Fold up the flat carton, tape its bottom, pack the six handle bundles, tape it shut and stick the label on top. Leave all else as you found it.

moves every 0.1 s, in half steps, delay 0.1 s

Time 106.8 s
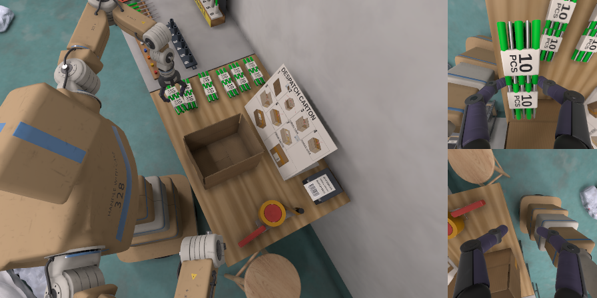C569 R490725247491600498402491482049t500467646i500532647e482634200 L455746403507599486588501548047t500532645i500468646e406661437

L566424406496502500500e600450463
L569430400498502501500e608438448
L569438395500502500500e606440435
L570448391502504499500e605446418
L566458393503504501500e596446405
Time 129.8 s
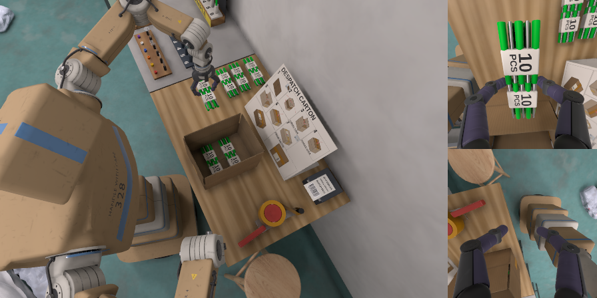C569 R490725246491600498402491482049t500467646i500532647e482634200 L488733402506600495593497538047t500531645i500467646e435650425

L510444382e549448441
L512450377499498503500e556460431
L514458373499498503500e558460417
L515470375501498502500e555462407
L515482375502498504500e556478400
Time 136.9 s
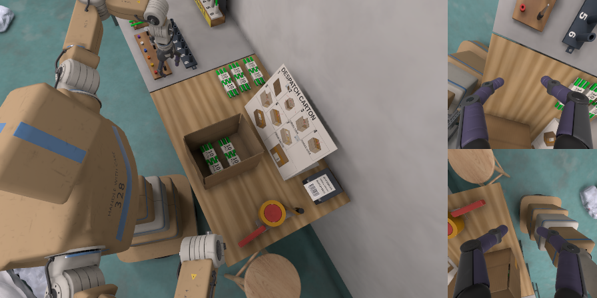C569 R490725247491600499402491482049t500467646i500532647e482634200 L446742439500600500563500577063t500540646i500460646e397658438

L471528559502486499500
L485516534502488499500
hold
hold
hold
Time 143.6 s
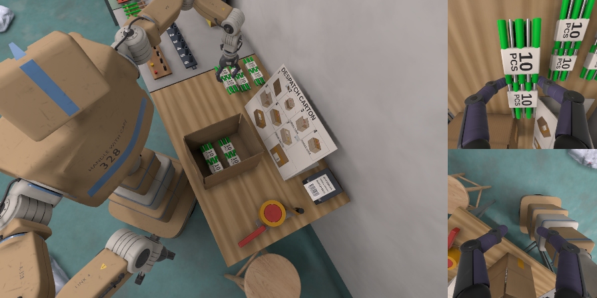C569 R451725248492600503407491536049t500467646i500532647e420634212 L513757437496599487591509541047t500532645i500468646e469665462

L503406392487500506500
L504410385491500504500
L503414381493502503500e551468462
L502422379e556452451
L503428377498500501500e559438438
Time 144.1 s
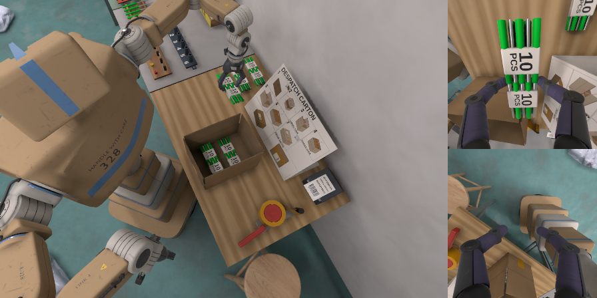C569 R451725248492600503407491536049t500467646i500532647e420634212 L515733408493597478591515539047t500532645i500468646e477660456

L504436374502500499500e559426425
L504442369504500498500e559420405
L501456369506498499500e557434388
L502470361510498497500e556446367
L500494367515500495500
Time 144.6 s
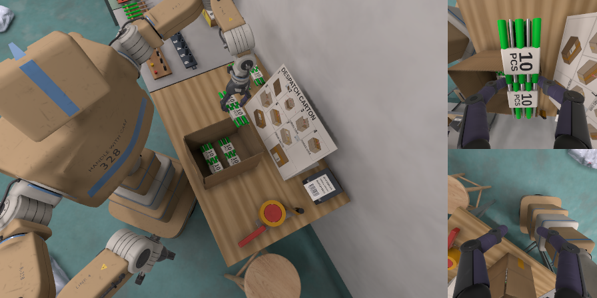C569 R451725248492600503407491536049t500467646i500532647e420634212 L516720374494598483590513541047t500532645i500468646e492641435

L497520370520500490500
L494536396518500491500
L493538435514500493500
L494528470509500496500
L497512493
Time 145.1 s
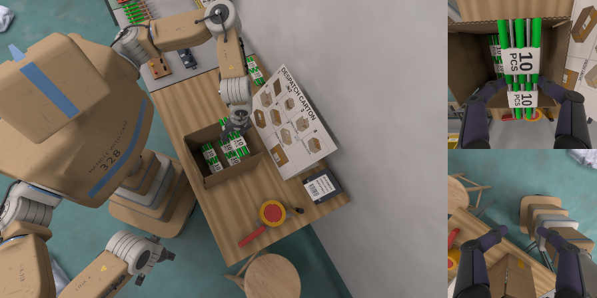C569 R451726248492600503407491536049t500467646i500532647e420634212 L516727348499600499591501542047t500532645i500468646e502638399

hold
L499496503499500498500
hold
hold
hold
hold
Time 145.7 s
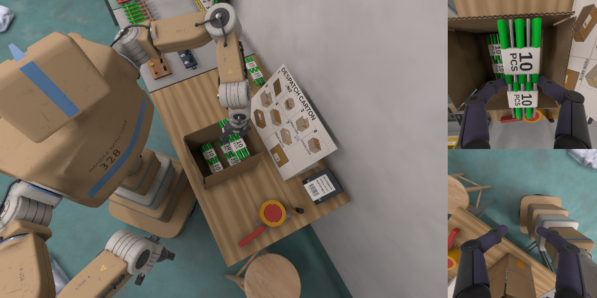C569 R451725248492600503407491536049t500467646i500532647e420634212 L517728347500600500591500542047t500532645i500468646e502639396

L497498504
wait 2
L499496503
hold
L499502503
L498538501
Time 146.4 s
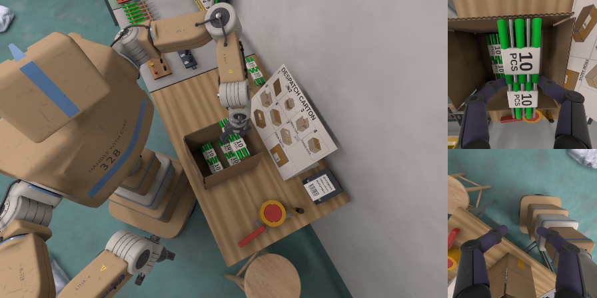C569 R451725248492600503407491536049t500467646i500532647e420634212 L517728348500600500591500542047t500532645i500468646e502639397

L498578501
L498600501
L497600499500498500500e510562475
L498598501e507564477
L498596501e505564478
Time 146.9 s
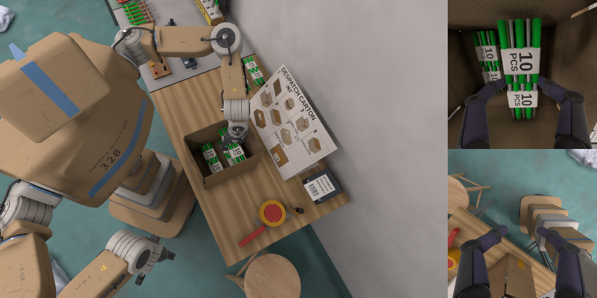C569 R451725248492600503407491536049t500467646i500532647e420634212 L517751347500600501590500543047t500532645i500468646e505651393

L498586501
L498574501
L496554502
L498536501
L498516501
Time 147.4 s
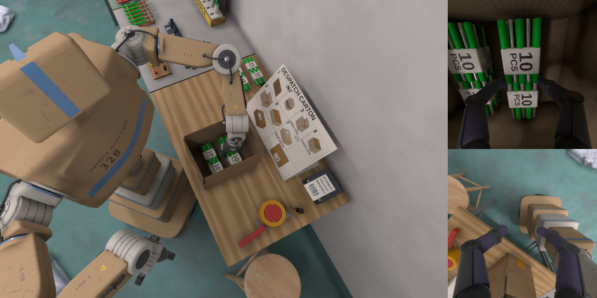C569 R451725248492600503407491536049t500467646i500532647e420634212 L517771347500600500590500543047t500532645i500468646e505666389

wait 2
Lt500472491i500540484
Lt500490498i500515497
Lt500501500i500499500
Lt500503500i500497500
Lt500505500i500496500
Lt500506500i500494500
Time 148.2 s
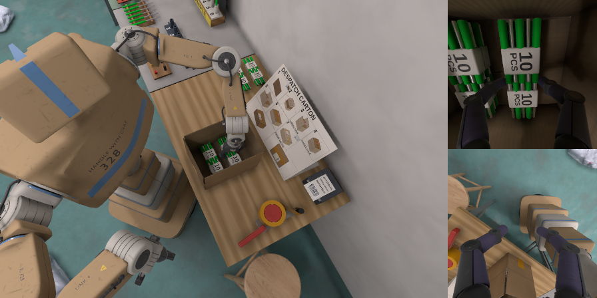C569 R451725248492600503407491536049t500467646i500532647e420634212 L517773347500600500590500543052t500535646i500465646e505668388

hold
Li500497500
L498496501
L498484501
L498464501
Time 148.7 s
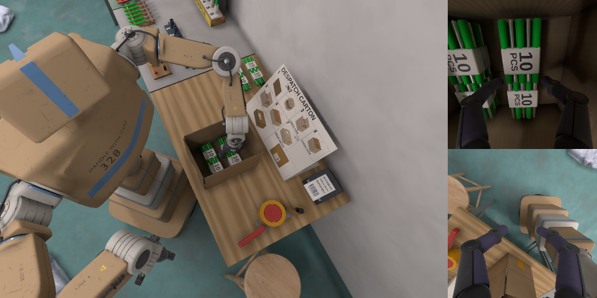C569 R451725248492600503407491536049t500467646i500532647e420634212 L517772347500600500590500543063t500540646i500460646e505668388

L496432502
L496404502
L499390503e497426512
L499386503
L498388501
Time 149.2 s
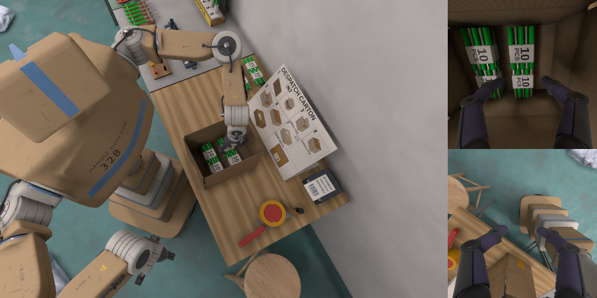C569 R451725248492600503407491536049t500467646i500532647e420634212 L517754347501600500590500543063t500540646i500460646e505655392

L498394510
L503410552496502502500
L508432600491502504500
L512456632487502504500e471484643
L516476639488502503500
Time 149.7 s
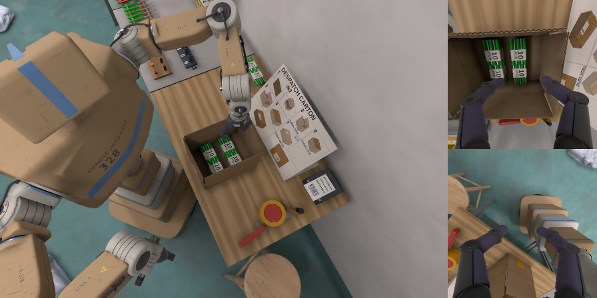C569 R451726248492600504407491536049t500467646i500532647e420634212 L518729357500600497591501542063t500540646i500460646e502640408

L518500638490502503500
L520522633493502503500
L519540626496500502500
L519548622
L518554625
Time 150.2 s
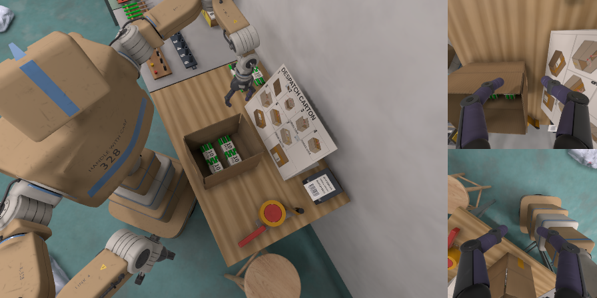C569 R451725248492600503407491536049t500467646i500532647e420634212 L523731393497599487591508541063t500540646i500460646e490646440

L515556624502502499500
L515556624504502498500
L515556624505502497500
L515556624507502497500e490536516
L514554622509502496500e496538506
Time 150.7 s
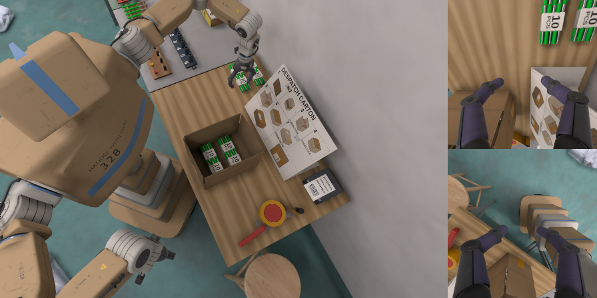C569 R451725248492600503407491536049t500467646i500532647e420634212 L527747426497599488591508540063t500540646i500460646e482656452

L512552616512500497500e505534496
L510548608513500496500
L508538581513502496500
L505526547513502496500
L502514523
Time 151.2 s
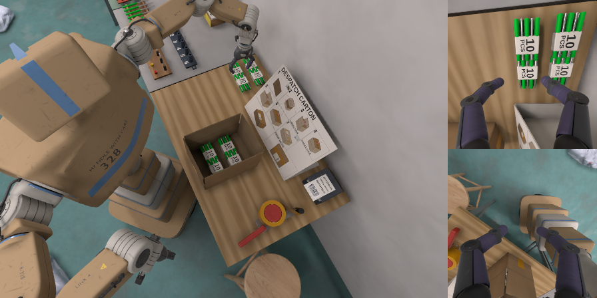C569 R451725248492600503407491536049t500467646i500532647e420634212 L530760455499600496592503539063t500540646i500460646e482664452

hold
hold
hold
hold
L498496496
L497496495
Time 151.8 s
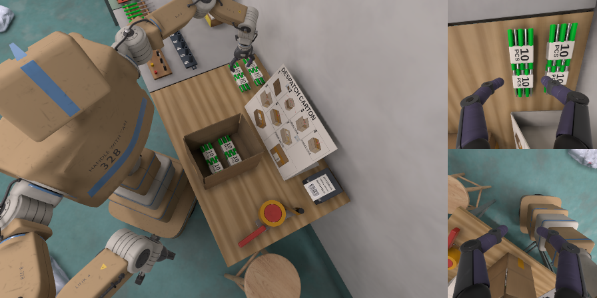C569 R451725248492600503407491536049t500467646i500532647e420634212 L530763458500600500592500539063t500540646i500460646e483665451

L497496495
hold
hold
L496522497
L496548497
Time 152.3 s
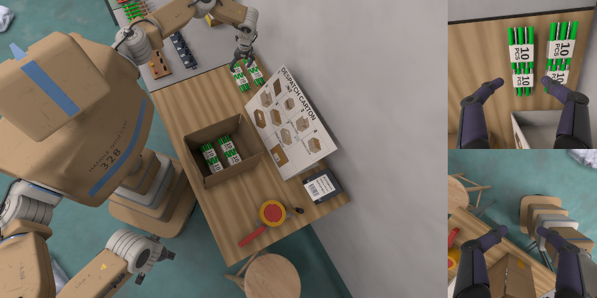C569 R451725248492600503407491536049t500467646i500532647e420634212 L530763458500600500592500539063t500540646i500460646e483665451

L497556499
L498550501
L497544499
L496538497
L497520499
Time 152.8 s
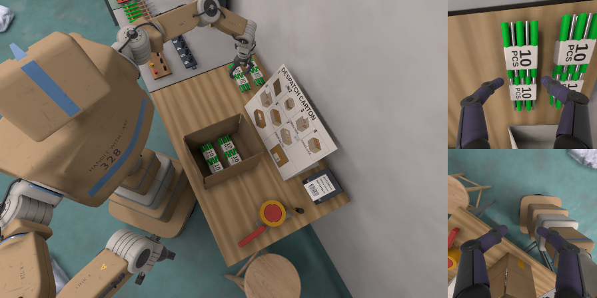C569 R451725248492600503407491536049t500467646i500532647e420634212 L531777457499600500592501539063t500540646i500460646e487673447

L497504499
hold
hold
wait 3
L496496502
hold
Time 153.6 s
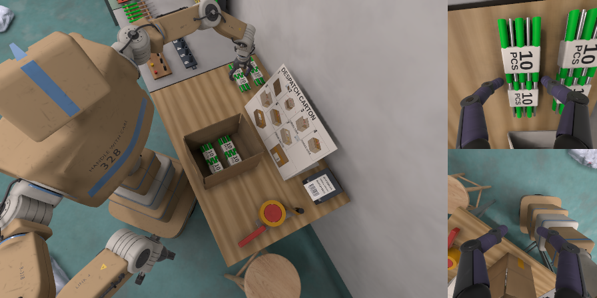C569 R451725248492600503407491536049t500467646i500532647e420634212 L531780457500600500592500539063t500540646i500460646e487675446

hold
hold
Lt500488500i500512500
hold
Lt500497500i500505500
Lt500488497i500520495
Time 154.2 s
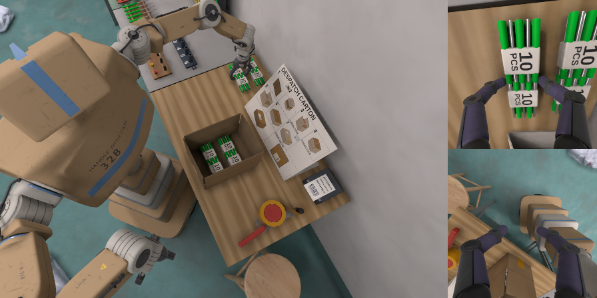C569 R451725248492600503407491536049t500467646i500532647e420634212 L530780458500600500592500539051t500534646i500466646e487675446

Lt500474491i500538485
Lt500465486i500548476
Li500547477
Lt500464486i500549476
L496478497
L496448497
L495420480495494498500
L491404449487488495500
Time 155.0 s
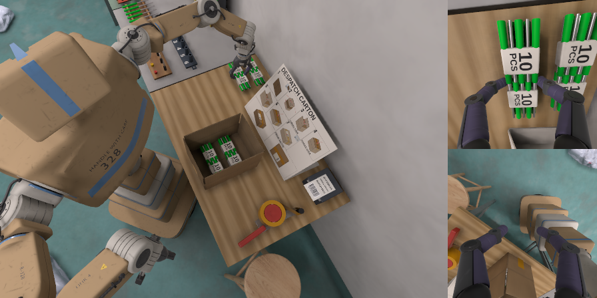C569 R451725248492600503407491536049t500467646i500532647e420634212 L531775458500600500592500539047t500532645i500468646e486672448

L489402421484486494500
L486408402486488498500
L483414395488492499500
L481418391491494500500
L478420391493496499500
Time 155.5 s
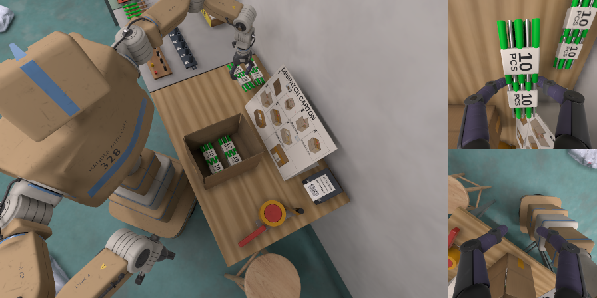C569 R451725248492600503407491536049t500467646i500532647e420634212 L528752437505599489588501548047t500532645i500468646e476663457

L476424390494496501500
L471426390
L468428387496498502500e534462468
L462430385e536442460
L458432385e538432450
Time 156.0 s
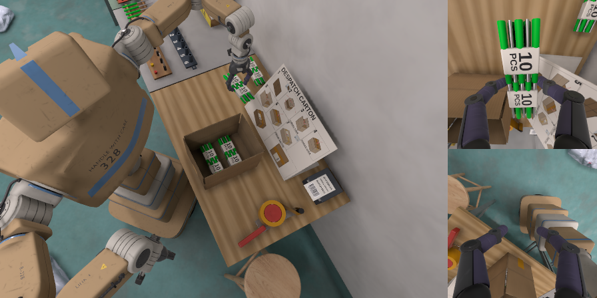C569 R451725248492600503407491536049t500467646i500532647e420634212 L523733409506599486586502551047t500532645i500468646e480657454

L452440386e539424434
L449448385502502504500e540424423
L444458385504502505500e543434406
L439470378506504504500e545444387
L441488378509506505500e546460369
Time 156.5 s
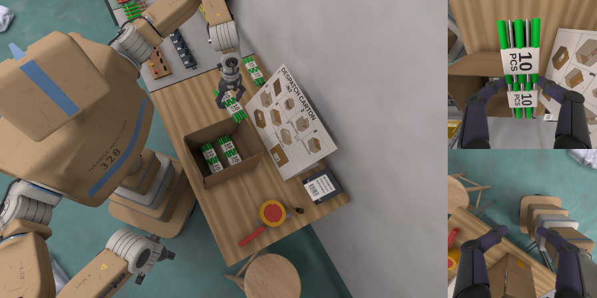C569 R451725248492600503407491536049t500467646i500532647e420634212 L511719379506599488586501550047t500532645i500468646e490638436

L443508377510508506500e541474356
L449526380510508506500e533494351
L457540388509508505500e522514352
L467542405508508503500e510520373
L479532433505506502500
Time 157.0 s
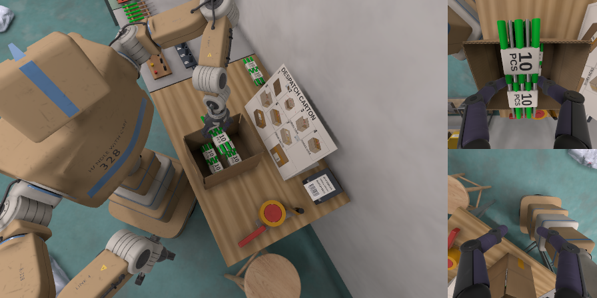C569 R451725248492600503407491536049t500467646i500532647e420634212 L499723348501600497589500545047t500532645i500468646e500633400

L486520462
hold
hold
L499496503
hold
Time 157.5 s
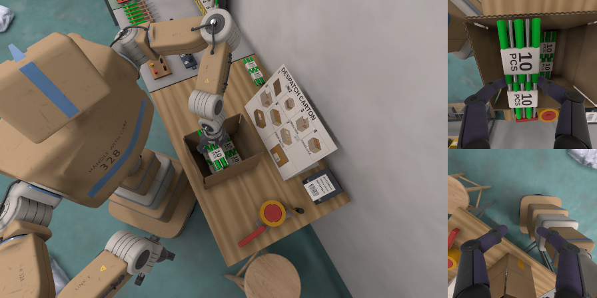C569 R451725248492600503407491536049t500467646i500532647e420634212 L496728338500600500590500543047t500532645i500468646e500636387

L500522500
L500568500
L499602503
L499616503500500500500
L499608503e508574474
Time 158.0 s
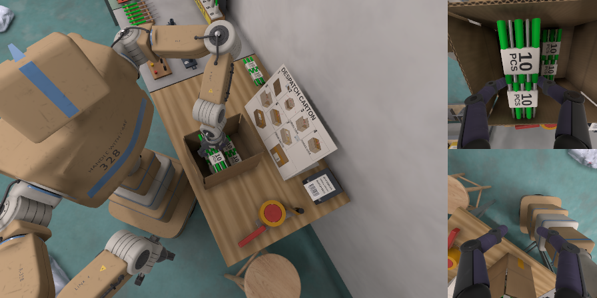C569 R451725248492600503407491536049t500467646i500532647e420634212 L496741337500600500591500542047t500532645i500468646e502645384

L498598501
L498578501
L499556503
L499532503
L499512503
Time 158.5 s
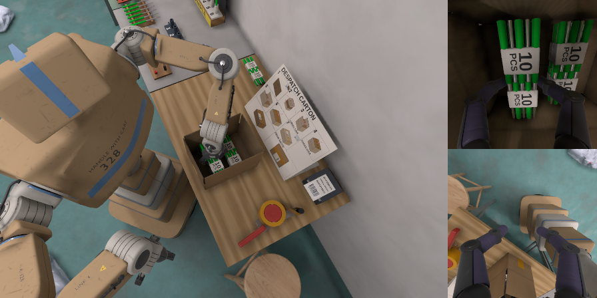C569 R451725248492600503407491536049t500467646i500532647e420634212 L497765337500600500591500542047t500532645i500468646e504662379

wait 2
Lt500473491i500540484
Lt500490498i500515497
Lt500501500i500499500
Lt500503500i500497500
Lt500504500i500496500
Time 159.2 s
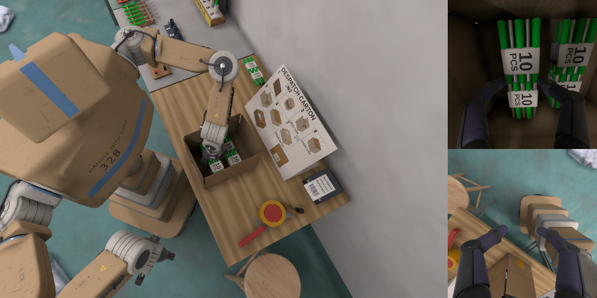C569 R451725248492600503407491536049t500467646i500532647e420634212 L497767337500600500591500543051t500534645i500466646e504663379

Lt500506500i500494500
hold
Li500497501
L496496502
L496484502t500500501
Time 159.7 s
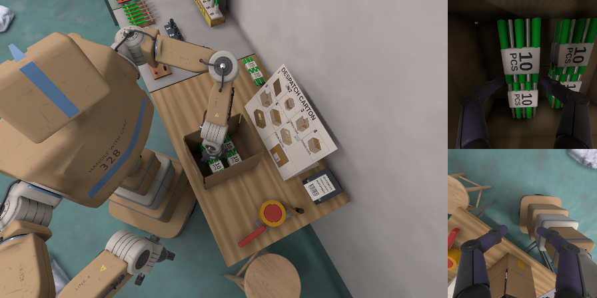C569 R451725248492600503407491536049t500467646i500532647e420634212 L497767337500600500590500543063t500540645i500460646e504663379

L499466503i500501500
L499440503
L499418503
L499408503e494434512
L498406501e492434511
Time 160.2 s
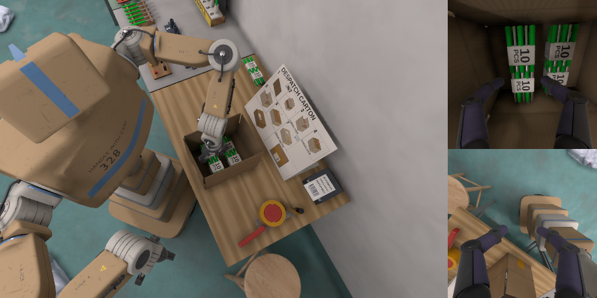C569 R451725248492600503407491536049t500467646i500532647e420634212 L496753337501600500591500543063t500540646i500460647e504655382

L498406501e489436514
L503408510e488440521
L517424549e492448557
L536440594502498499500e497462595
L545456620504498498500e494474616
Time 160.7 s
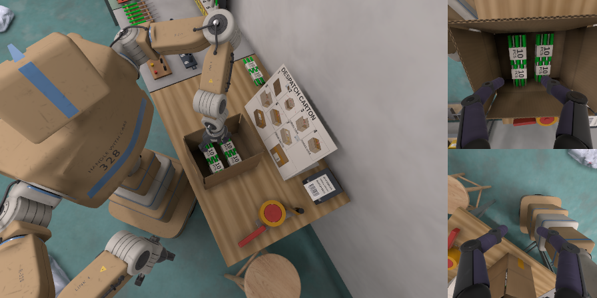C569 R451726248492600504407491536049t500467646i500532647e420634212 L499731344501600500590499543063t500540646i500460647e501638390

L547468626504498498500
L547484626503498496500
L547498626503498496500
L548512623505498496500
L548522623505500496500e474528584
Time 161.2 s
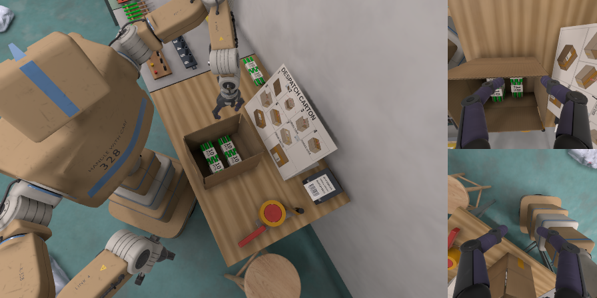C569 R451725248492600503407491536049t500467646i500532647e420634212 L512726377503600501590497544063t500540646i500460647e497636422

L548530623505500496500e470528577
L549534621504500494500
L551538620504500494500
L548542619504500494500
L549544616505500493500
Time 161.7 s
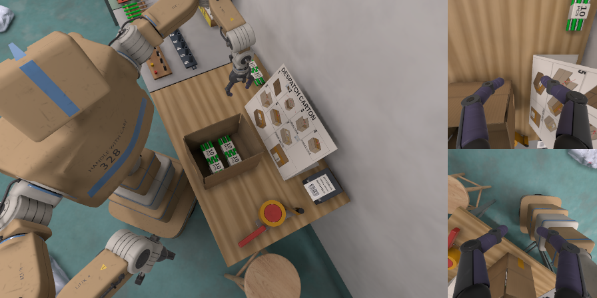C569 R451725248492600503407491536049t500467646i500532647e420634212 L525735409506600503589493544063t500540646i500460647e488645443

L551546620505500493500e483548530
L549546616505502493500e490548520
L550546618505502493500e496544511
L551546615505502491500e503536501
L551548615505502491500e515536490
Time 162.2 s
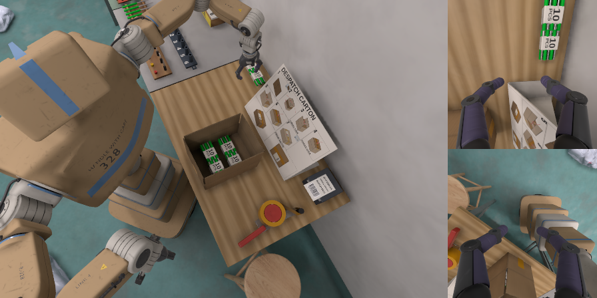C569 R451725248492600503407491536049t500467646i500532647e420634212 L538748440510599505590489543063t500540646i500460647e483657451

L549546612505502491500e524538475
L545544603506504488500
L536538578506504488500
L523526549505504491500
L510512522504502494500
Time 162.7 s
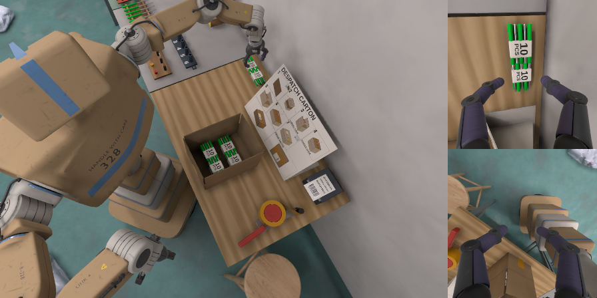C569 R451725248492600503407491536049t500467646i500532647e420634212 L549760466517598507590482540063t500540646i500460647e488666446

hold
hold
hold
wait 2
L496498497
hold
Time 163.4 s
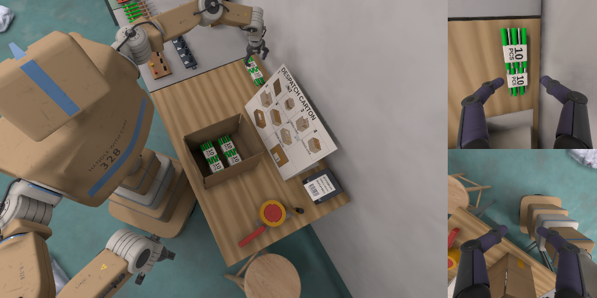C569 R451725248492600503407491536049t500467646i500532647e420634212 L550761467519598508590479540063t500540646i500460647e489668445

hold
hold
L496522497
L495550498
L495558498
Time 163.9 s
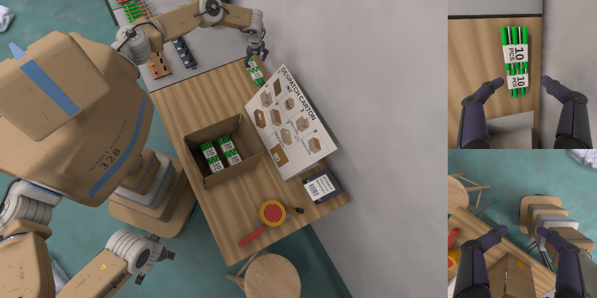C569 R451725248492600503407491536049t500467646i500532647e420634212 L550765467519598508590480540063t500540646i500460647e489670444

L495548498
L495542498
L497536499
L496520497
L496504497
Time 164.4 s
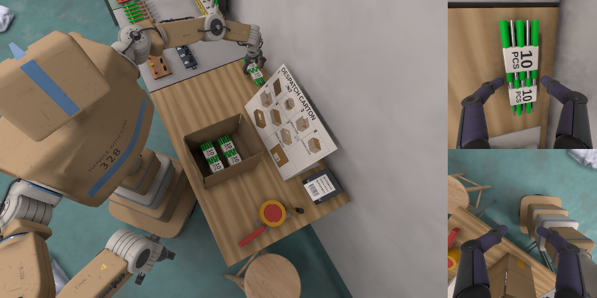C569 R451725248492600503407491536049t500467646i500532647e420634212 L550778467518598508590480540063t500540646i500460647e492682438

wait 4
L496494500
hold
L496494500
hold
hold
Lt500494500i500506500
Lt500497499i500505499
